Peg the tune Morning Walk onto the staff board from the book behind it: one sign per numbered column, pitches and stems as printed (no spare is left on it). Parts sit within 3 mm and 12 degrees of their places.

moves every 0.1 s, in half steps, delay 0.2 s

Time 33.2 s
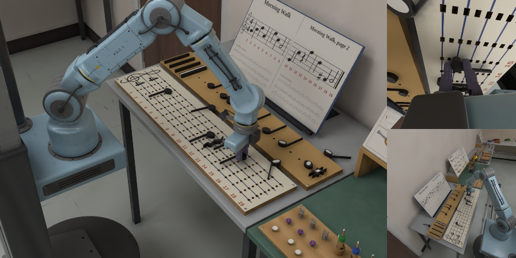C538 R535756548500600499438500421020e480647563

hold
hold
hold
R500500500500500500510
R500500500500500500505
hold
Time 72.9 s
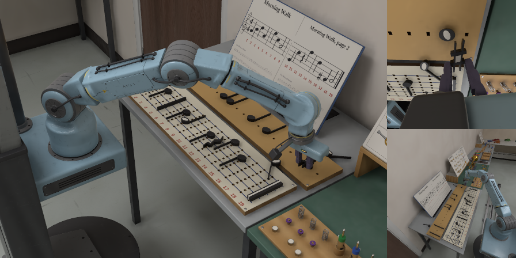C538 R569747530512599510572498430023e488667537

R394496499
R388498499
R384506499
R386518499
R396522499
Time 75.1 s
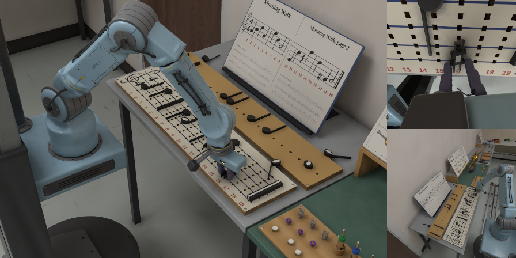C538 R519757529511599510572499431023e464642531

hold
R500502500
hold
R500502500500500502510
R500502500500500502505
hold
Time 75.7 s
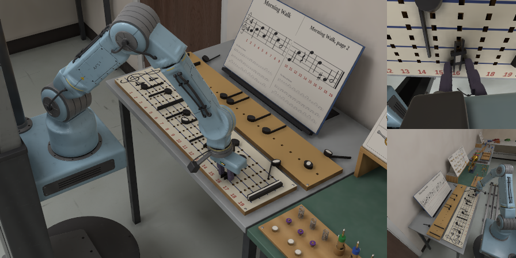C538 R519757529511599509572499431026e464643531

hold
R500498500
R500482500
R500462502
R507454512500508500500
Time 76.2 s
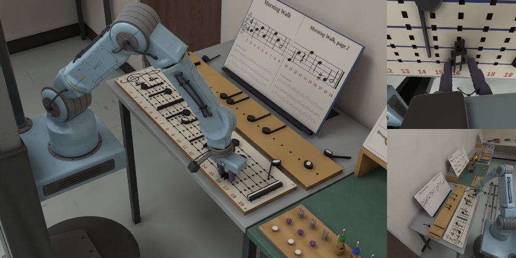C538 R519755529510599509572499431029e463642531

R517462525498520500500
R534474544498536502500
R547482562498550506500
R559490579498562508500
R564494587496570506500
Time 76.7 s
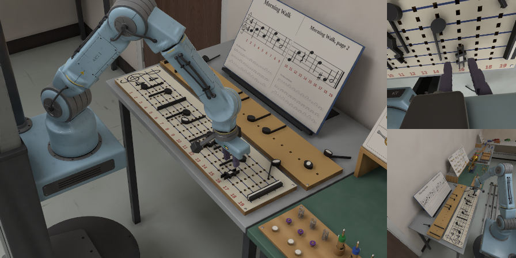C538 R527747540510599505547499412029e465638543

R566496589498572506500
R568498593500576508500
R572500597500578508500
R572506599500578508500
R564512591502572506500
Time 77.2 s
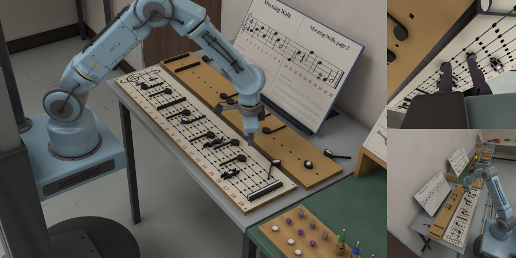C538 R544746563505600499486500401029e477645569

R555518576502562504500
R542522556502546502500
R528526537502530502500
R515518517502516500500
hold
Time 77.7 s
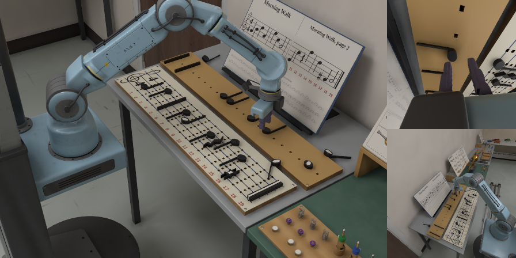C538 R557751582500600499440500420029e487658585

R500500500500500500500
hold
hold
R500508500
R500520500
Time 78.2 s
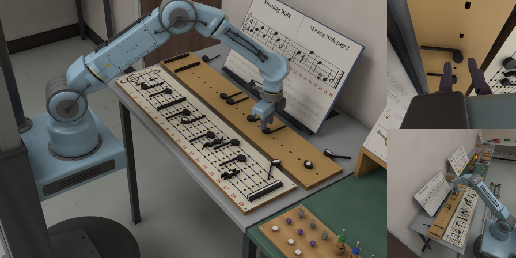C538 R557752582500600499438500422029e487659585

R498528500
R498526498
R498518496
R498508496500500500488
R498502498
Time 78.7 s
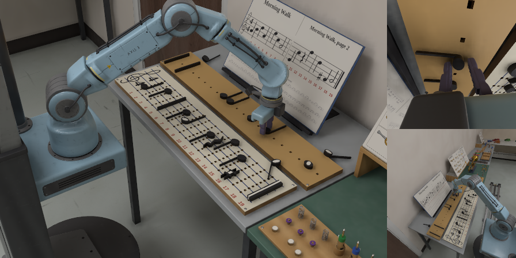C538 R557757582500600499438500422029e489661585

hold
R500500500500500500494
hold
R500484500
R500464500
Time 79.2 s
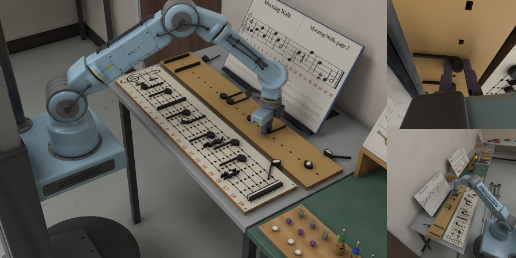C538 R557757582500600499438500422020e489661585

R496456492
R489464477
R478472453
R469480433
R460488414
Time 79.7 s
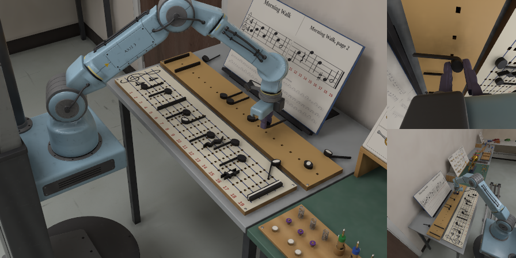C538 R555749577500600499438500421020e485655582

R454494402
R451496394
R451496392
R451504394
R451514394
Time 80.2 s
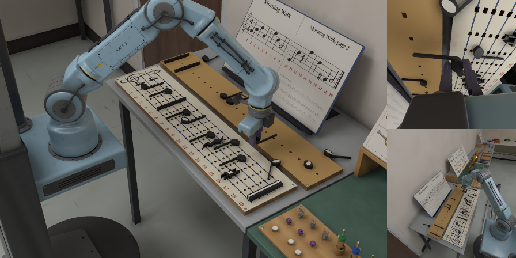C538 R541747547501600499438500421020e479647568

R454520402
R460520416
R471522441
R482524461
R491518480
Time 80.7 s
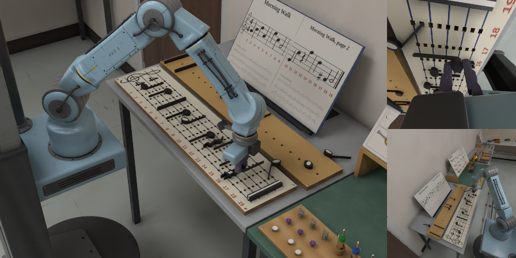C538 R531751526500600499438500421020e477646554

hold
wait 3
R500500500
R500502500
R498506500
R498510500
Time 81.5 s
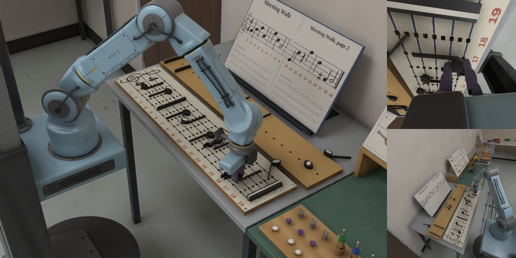C538 R530754524500600499438499421020e478647552

R500510500
R500510500
R500510500
R500512500
R500510500
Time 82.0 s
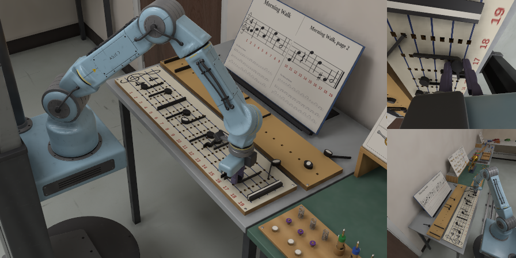C538 R530756524500600499438499421020e479648552

hold
hold
R500500500500500500510
R500500500500500500505
hold
